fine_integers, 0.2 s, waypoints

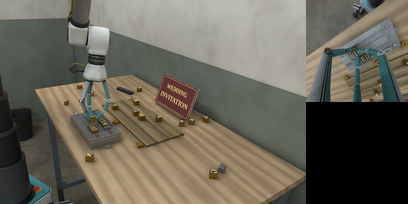R 127 -467 86, -14 5 -99, 99 7 -14, 15, tips 0 -18 200, 5 3 196, -15 10 199. Base. Camera -489 -1112 529, 78 48 -40, 53 -85 3
12685,-46667,8583,-20542,-21918,966,1532,0,-1770,19961,514,348,19621,-1508,1032,19932,0,0,0

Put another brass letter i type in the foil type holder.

12594,-45178,7739,-20639,-21739,950,47,0,-905,19733,465,325,19605,-709,-178,19502,-3,2,-3
